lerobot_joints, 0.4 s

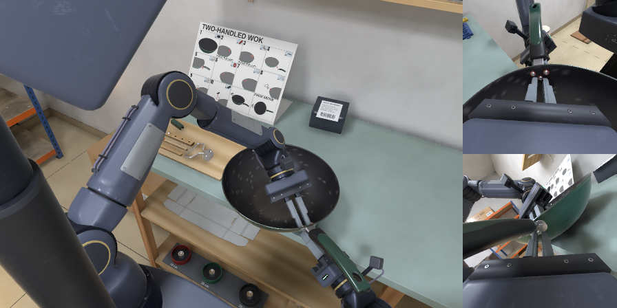R joints 64 68 33 116 63 51 36, 423 -129 55, 48 87 10, 76 -36 -54, 7. L joints -9 64 9 76 30 65 41, 448 -105 67, -46 -71 -54, -71 65 -25, 10. Torso joints 528. Base. Camera -70 -199 746, 64 38 -67, 51 -86 0
{"right_j1.pos": 64.4, "right_j2.pos": 67.9, "right_j3.pos": 32.8, "right_j4.pos": 116.3, "right_j5.pos": 62.7, "right_j6.pos": 50.6, "right_j7.pos": 36.1, "right_grip.pos": 7, "left_j1.pos": -9.0, "left_j2.pos": 64.0, "left_j3.pos": 9.1, "left_j4.pos": 76.4, "left_j5.pos": 30.1, "left_j6.pos": 65.4, "left_j7.pos": 40.9, "left_grip.pos": 9, "t1.pos": 528.3, "forward.pos": 0.0, "left.pos": 0.0, "turn_left.pos": 0.0}

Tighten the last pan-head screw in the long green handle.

{"right_j1.pos": 64.2, "right_j2.pos": 68.1, "right_j3.pos": 32.8, "right_j4.pos": 116.2, "right_j5.pos": 62.7, "right_j6.pos": 50.6, "right_j7.pos": 36.2, "right_grip.pos": 4, "left_j1.pos": -15.4, "left_j2.pos": 67.5, "left_j3.pos": 0.2, "left_j4.pos": 68.1, "left_j5.pos": 32.9, "left_j6.pos": 78.3, "left_j7.pos": 76.7, "left_grip.pos": 8, "t1.pos": 528.5, "forward.pos": 0.0, "left.pos": 0.0, "turn_left.pos": 0.0}
